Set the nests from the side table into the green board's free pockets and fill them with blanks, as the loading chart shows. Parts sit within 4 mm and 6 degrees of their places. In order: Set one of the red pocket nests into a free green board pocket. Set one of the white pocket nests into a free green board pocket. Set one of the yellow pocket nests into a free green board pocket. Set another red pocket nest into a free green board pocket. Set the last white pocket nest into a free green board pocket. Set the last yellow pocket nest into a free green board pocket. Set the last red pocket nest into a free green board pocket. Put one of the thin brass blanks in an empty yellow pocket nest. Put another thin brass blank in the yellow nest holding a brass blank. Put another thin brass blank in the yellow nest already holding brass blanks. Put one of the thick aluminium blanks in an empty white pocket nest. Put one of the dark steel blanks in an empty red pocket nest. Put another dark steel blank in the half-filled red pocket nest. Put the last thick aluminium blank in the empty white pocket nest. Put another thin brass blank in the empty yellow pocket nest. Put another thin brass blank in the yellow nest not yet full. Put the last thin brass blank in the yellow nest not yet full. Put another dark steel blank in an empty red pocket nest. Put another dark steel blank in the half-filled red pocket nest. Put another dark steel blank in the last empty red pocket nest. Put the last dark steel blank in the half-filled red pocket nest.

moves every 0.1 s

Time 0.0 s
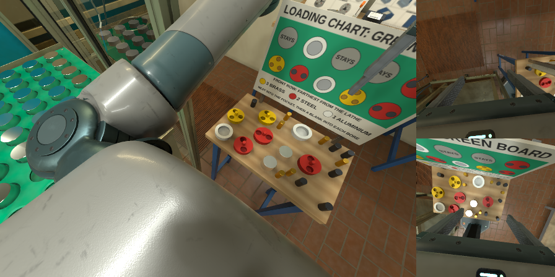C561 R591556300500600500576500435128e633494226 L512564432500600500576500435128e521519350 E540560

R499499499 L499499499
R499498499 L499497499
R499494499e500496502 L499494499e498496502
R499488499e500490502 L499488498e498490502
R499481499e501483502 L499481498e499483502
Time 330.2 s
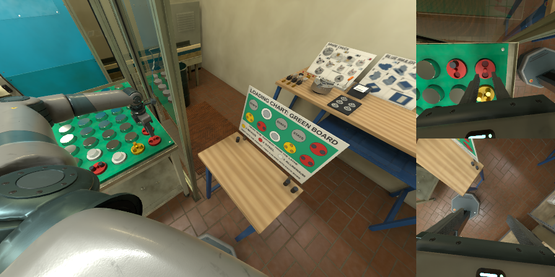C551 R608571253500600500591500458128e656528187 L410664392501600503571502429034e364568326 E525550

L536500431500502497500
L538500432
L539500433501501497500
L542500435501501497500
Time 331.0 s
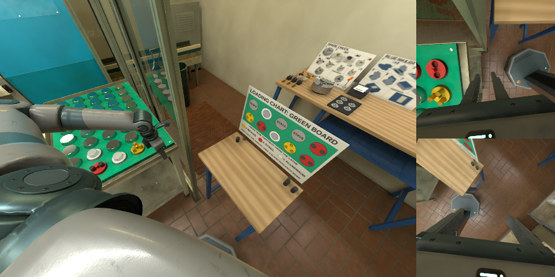C550 R608571253500600500591500458128e656528188 L438664353505600506568501427033e359566320 E525550

L564499461
L568499469501501497500
L571499477502501498500
L573499482502502498500e556540538
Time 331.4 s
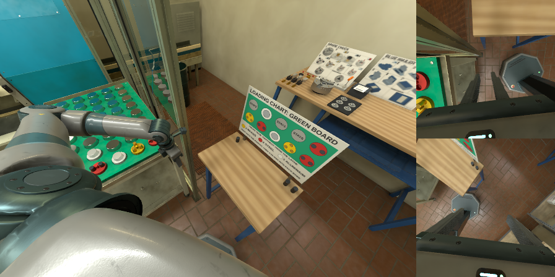C550 R608571253500600500591500458128e656528188 L460664343508599507567500426033e370577329 E525550

L574499485502502498500
L575499486501502498500
L575498486501501497500
L574498486501501497500
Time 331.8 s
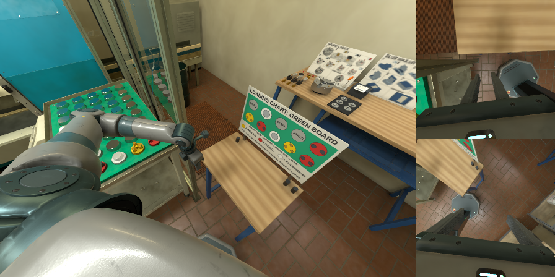C551 R608571253500600500591500458128e656528188 L481664339510599508566500425033e390590341 E525550

L574498486502501498500
L574498485502502498500
L574499485502502498500e578523516
L573499484502502497500
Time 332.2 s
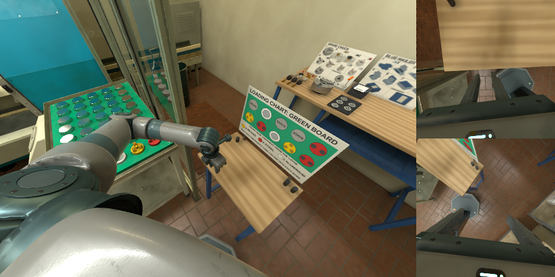C551 R607571253500600500591500458128e656528187 L508664335512599510564500424033e414600347 E525550

L573499485
L573498484502501497500
L573498484502502498500
L573498484502502498500
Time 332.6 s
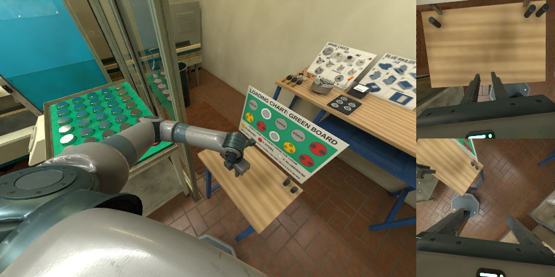C551 R607571253500600500591500458128e656528187 L531664330514598512563500422033e439605349 E525550

L573498484502502497500e574505493
L573498483e572502491
L572498483502501497500
L572499483
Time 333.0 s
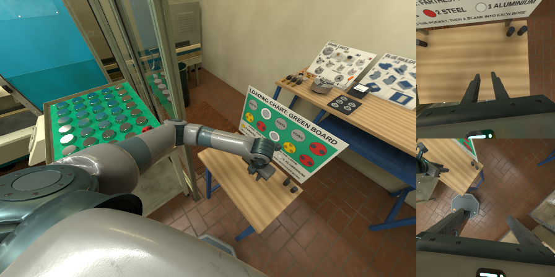C551 R607571253500600500591500458128e655528188 L555664325516598513562500422033e462607346 E525550

L572498483502501497500
L573498484502502497500
L573498483
L572499483e564490472
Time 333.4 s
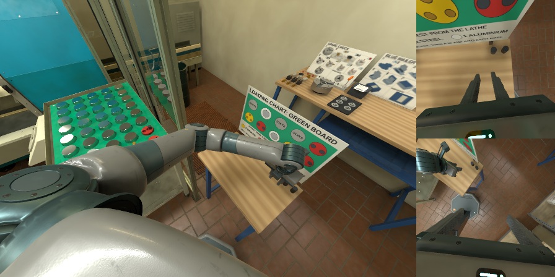C551 R607571253500600500591500458128e655528188 L579664320518597514561500421033e484606339 E525550

L570500484501501498500e562488470
L564503485502501497500
L554508487
L540511490
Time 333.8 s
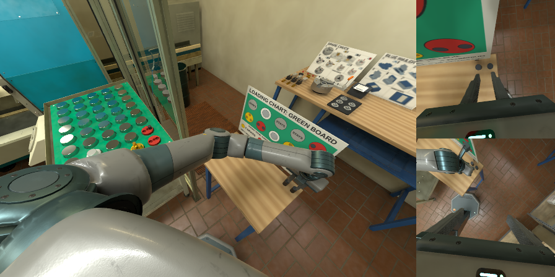C550 R607571253500600500591500458128e655528188 L599665315520597515560501420033e502603329 E525550

L524513494
L511511497
hold
hold
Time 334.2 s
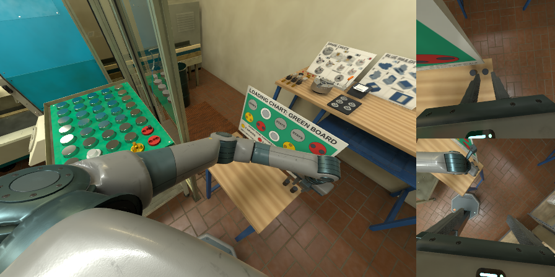C550 R607571253500600500591500458128e655527188 L604669314520597516560500420033e507603324 E525550

L499500500
hold
hold
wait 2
L498499500
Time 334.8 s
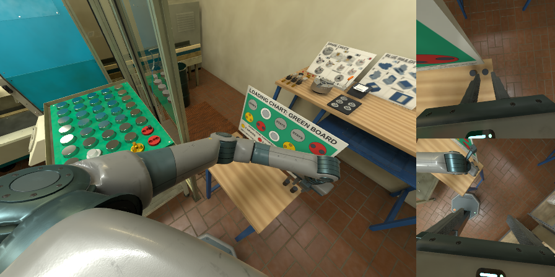C550 R607571253500600500591500458128e655528188 L604669314521597516560500420033e507604324 E525550

L497499500
hold
hold
L498499500
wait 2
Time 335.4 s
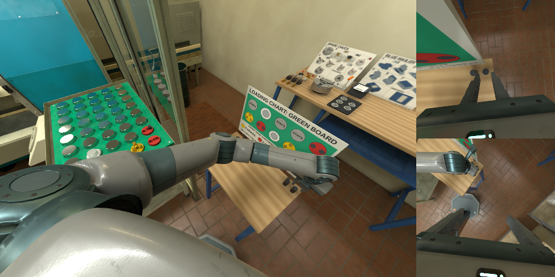C550 R607571253500600500591500458128e655528188 L604669314521597516560500420033e507604324 E525550

L500505500
L501511501
L502519502
L503524503
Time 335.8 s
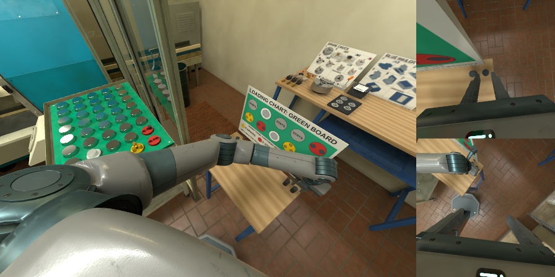C550 R607571253500600500591500458128e655528188 L604673315521597516560500420033e507605323 E525550

L504526504
L504525504
L503521503
L502516502
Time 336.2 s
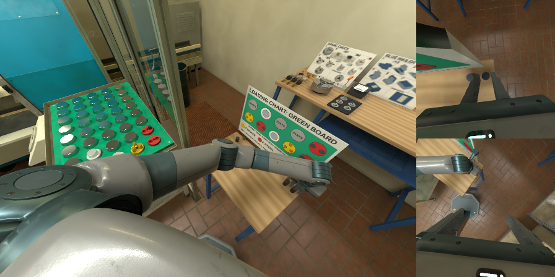C550 R607571253500600500591500458128e655528188 L606682316520597516560500420033e508608320 E525550

L501510501
L500506501
hold
hold
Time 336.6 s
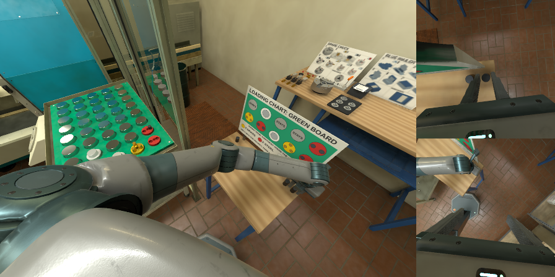C550 R607571253500600500591500458128e655527188 L607684317521597516560500420033e509608319 E525550

L499499499
L499499499500500500467
hold
hold
hold
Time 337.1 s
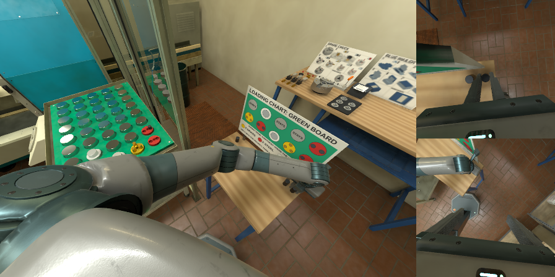C550 R607571253500600500591500458128e655527188 L607684317521597516560500420023e509608318 E525550

L499498499
L498494499e502495503
L498489499
L497480499
L497472498
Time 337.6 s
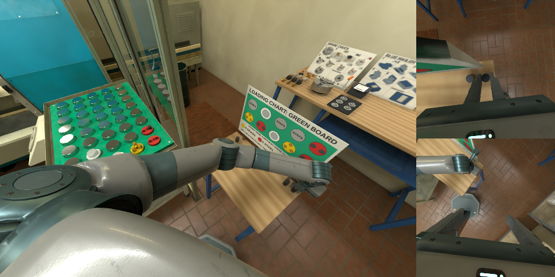C550 R607571253500600500591500458128e655527188 L606680316521597516560500420023e509607320 E525550

L496467498
L496466498
L496471498
L497477499
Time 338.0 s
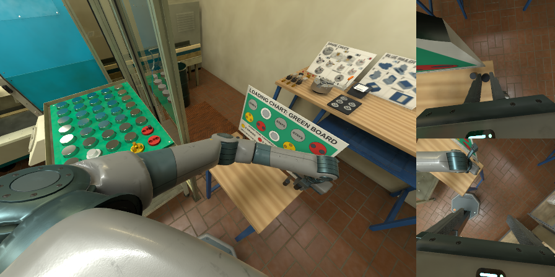C550 R607571253500600500591500458128e655527188 L606671316521597516560500420023e508604323 E525550

L498486499
hold
hold
hold
hold
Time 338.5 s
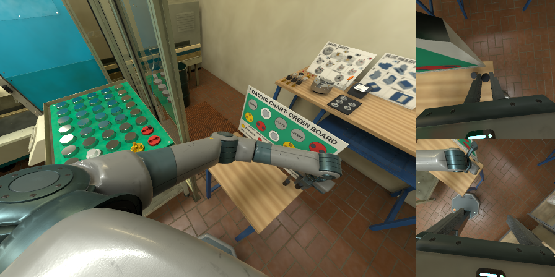C550 R607571253500600500591500458128e655527188 L606668316520597516560500420023e508603324 E525550

L498494499
L495488500
L487482502
L475478505e483494519
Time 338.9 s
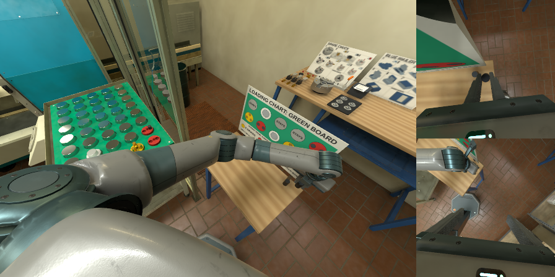C550 R607571253500600500591500458128e655527188 L604665316521597516560500420023e507602325 E525550

L459480509e468498528
L445484512e456502532
L433491514e445507533
L427496516e439509531
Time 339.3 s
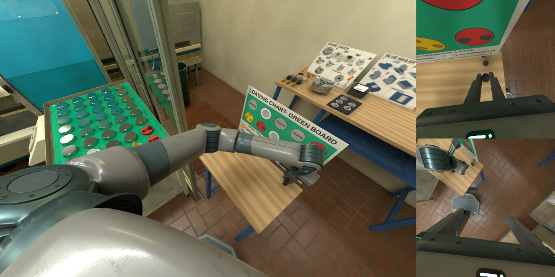C550 R607571253500600500591500458128e655528188 L590661320521596516560500420023e495602335 E525550

L425499516499499501500e435509529
L424500516e433507526
L424499516e432505523
L424499516500499501500e430503520
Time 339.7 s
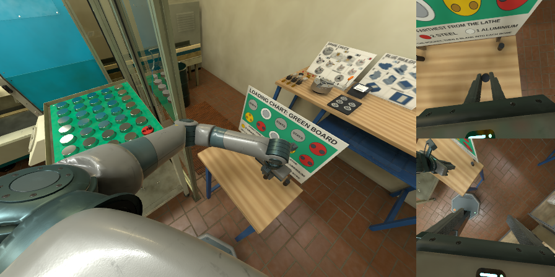C551 R607571253500600500591500458128e655528188 L567660325521596516560500420023e473605344 E525550

L424500516e428501517
L424500516e426498514
L424500516500499500500e425495510
L424500516
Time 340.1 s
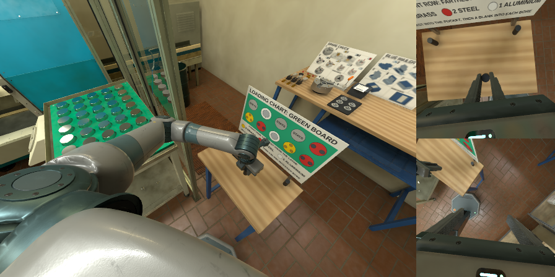C551 R607571253500600500591500458128e655528187 L540660331521596516561500421023e450605349 E525550

L424500516
L424500516500499501500
L424499516
L424499516
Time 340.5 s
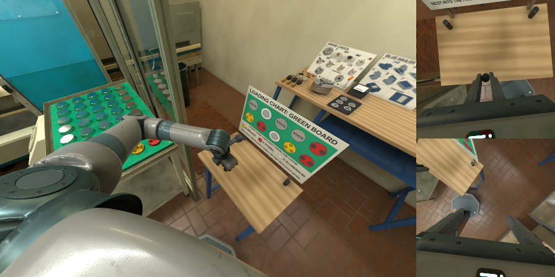C551 R607571253500600500591500458128e656528187 L516661336521596516562500421023e424602349 E525550

L424499515500499500500e419475487
L424499515e419471482
L424499515500498500500e421467478
L425499514
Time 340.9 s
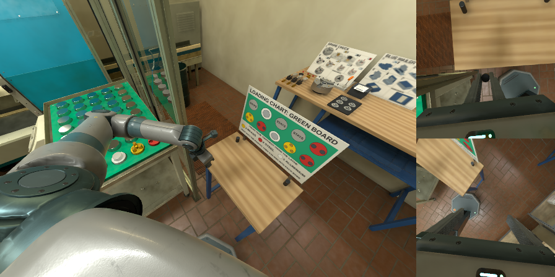C551 R607571253500600500591500458128e656528187 L495661341521596517563500422023e398593343 E525550

L425499514
L425499514500499501500
L425499514
L425499515
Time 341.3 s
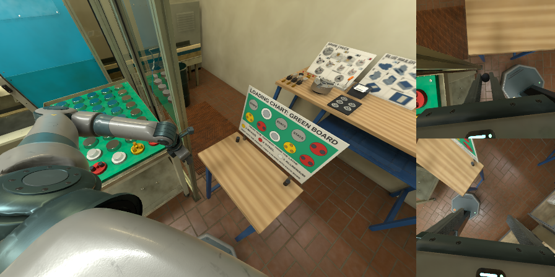C551 R608571253500600500591500458128e656528187 L472661345520597516564500423023e375581333 E525550

L427499520500499500500
L429499525500499500500
L432498532
L434498537
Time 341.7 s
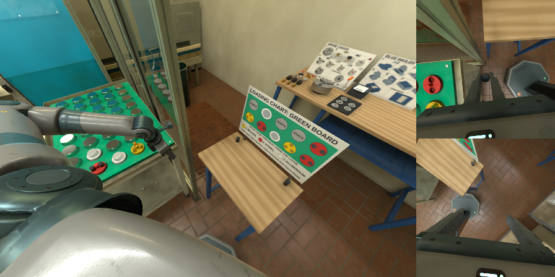C550 R608571253500600500591500458128e656528188 L446661355520597516564499423023e359567320 E525550

L437499543501499501500
L440499546
L443498550501498500500
L445498552
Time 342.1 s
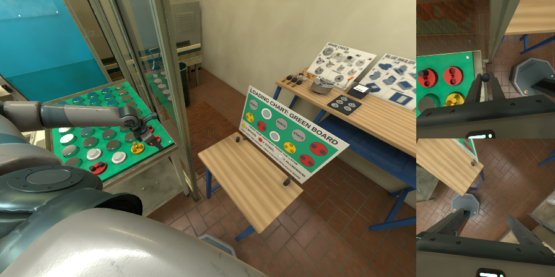C551 R608571253500600500591500458128e656528188 L427661370520597516565500424023e353559313 E525550

L447498554
L448498555
L450498556501499501500
L451498556
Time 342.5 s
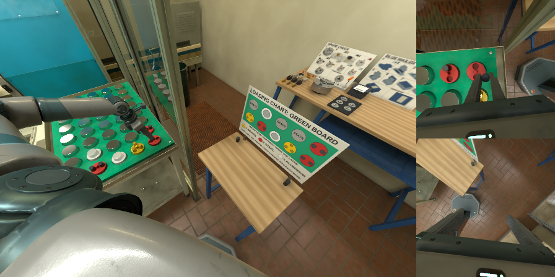C551 R608571253500600500591500458128e656528188 L413661386520597517566499425023e353558313 E525550

L452499557
L452499557501499501500e516515521
L456502554e520516526
L460507550
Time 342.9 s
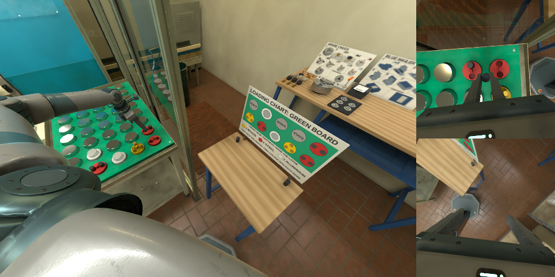C551 R608571253500600500591500458128e656528187 L396662406520597517566499425023e358563319 E525550

L468514539501499501500
L477520528
L487520516
L494518507
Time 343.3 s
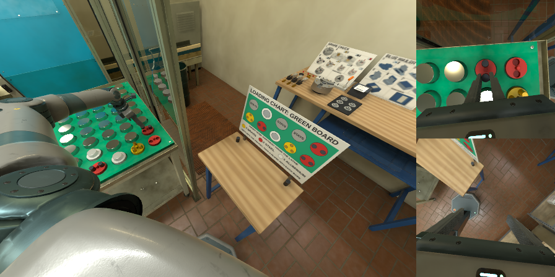C551 R608571253500600500591500458128e656528187 L388667415520597517567500426023e364569325 E525550

L498511501
hold
hold
hold
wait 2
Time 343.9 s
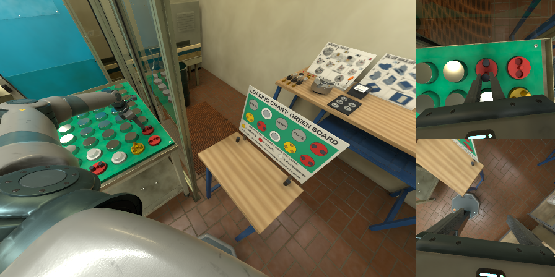C551 R608571253500600500591500458128e656528187 L388670416519597518567501426023e365571326 E525550

hold
L502497498
hold
L502497498
L501498499
L501498499500500499500
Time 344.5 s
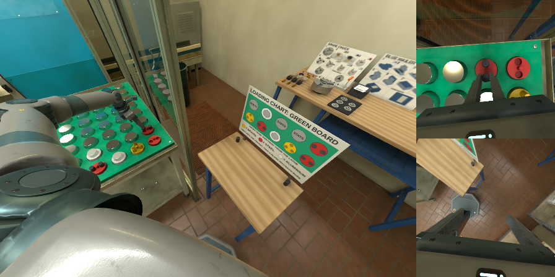C551 R608571253500600500591500458128e656528187 L388670416519597518567500426023e365570326 E525550

hold
hold
L500501498500500500500
L500503498
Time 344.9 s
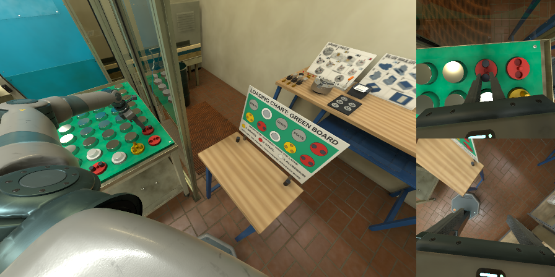C551 R608571253500600500591500458128e656528187 L388670416520596517567500426023e365571326 E525550

L501505497
L501506497
L501505498
L500504498
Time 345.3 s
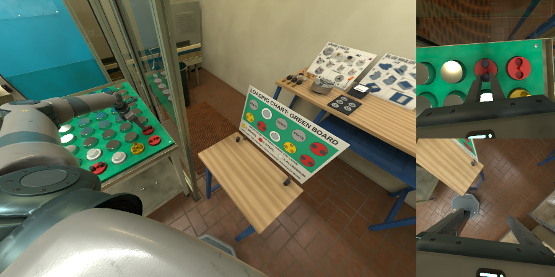C551 R608571253500600500591500458128e656528187 L388672416520597517567500426023e366572327 E525550

L500504498
L500504498
L501505499
L501505499
